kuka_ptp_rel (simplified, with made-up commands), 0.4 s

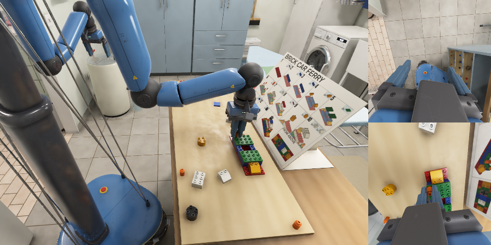R joints 59 5 103 0 -108 -94, 280 -544 66, 0 0 -100, 58 -81 0, 14. L joints 15 -3 129 0 -114 5, 412 304 160, 21 6 -98, 34 -94 2, 94. Torso joints 781. Base. Camera -294 -650 531, 69 39 -61, 51 -86 2

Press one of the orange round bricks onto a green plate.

R: PTP_REL {A1 -0.05, A2 0.18, A3 -1.51, A4 0.01, A5 1.22, A6 0.06}
R: GRIP(0.3)
L: PTP_REL {A1 -0.39, A2 0.08, A3 -0.02, A4 -0.20, A5 -0.08, A6 0.28}
